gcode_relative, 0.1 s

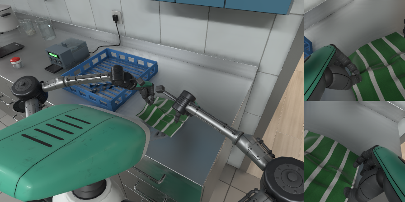R 574 -3 40, 1 26 -97, 100 -4 0, 31, tips 15 15 124, 15 79 126, 6 44 74, -10 40 66, -21 39 59. L 581 155 46, -1 -25 -97, -100 8 -1, 0, tips 16 -39 125, 17 -53 126, 6 -45 65, -10 -42 58, -22 -41 53. Camera 34 -266 652, 60 45 -66, 55 -83 -7

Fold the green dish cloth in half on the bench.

T1 G91 G1 X0.0 Y-0.1 Z-0.6 A-0.1 B0.5 C0.0 S30.6
T2 G91 G1 X0.0 Y0.0 Z0.0 A0.0 B0.0 C0.0 S0.2
